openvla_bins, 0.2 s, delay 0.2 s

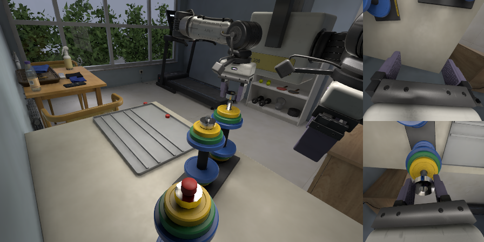R 163 -86 592, -6 88 48, -82 -32 49, 43. L 241 29 332, -18 80 57, 66 -33 67, 94. Base. Camera 479, 6 -88 -48

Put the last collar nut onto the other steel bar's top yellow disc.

127 131 130 125 130 129 91 128 128 128 128 128 128 255 128 128 128
